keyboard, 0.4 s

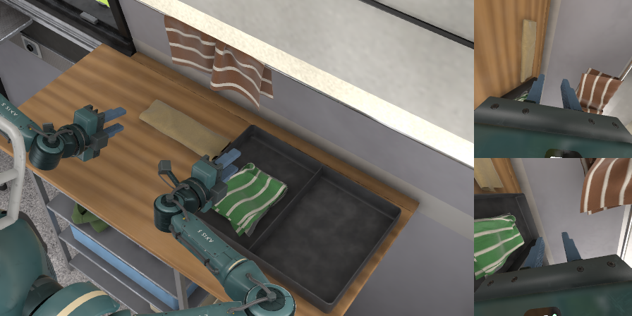R -7 1096 880, 59 21 78, 13 -98 16, 35. L -268 1089 998, 56 36 75, 23 -93 28, 33. Base. Camera 1290, 0 78 63, 100 0 0

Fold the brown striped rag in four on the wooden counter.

R> a2 r11 s5 i7 l6 L> d16 r9 w8 i10 l8
